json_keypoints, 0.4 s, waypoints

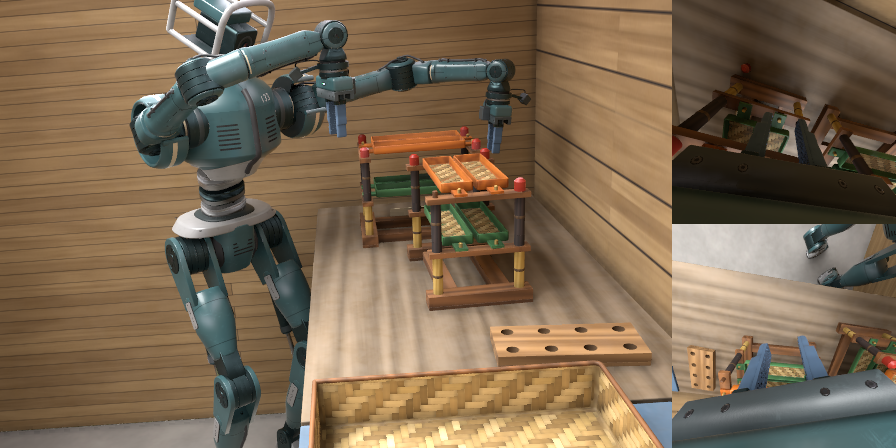R 441 41 1183, 0 -1 -100, -95 30 -1, 37. L 447 580 1039, -6 -8 -99, 84 -55 0, 32. Base. Camera 1664 -929 1478, -75 58 -31, 63 77 -8
{"right": {"points": [440.7, 41.4, 1303.4, 468.5, 32.0, 1183.5, 413.7, 49.2, 1183.2]}, "left": {"points": [454.2, 590.1, 1158.8, 468.8, 566.0, 1039.3, 425.5, 594.5, 1039.5]}, "base": [0.0, 0.0, 0.000]}

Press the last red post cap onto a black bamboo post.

{"right": {"points": [440.5, 41.6, 1303.3, 468.3, 32.0, 1183.5, 413.5, 49.2, 1183.2]}, "left": {"points": [445.8, 645.7, 1063.3, 467.4, 614.6, 946.5, 416.2, 623.0, 946.3]}}
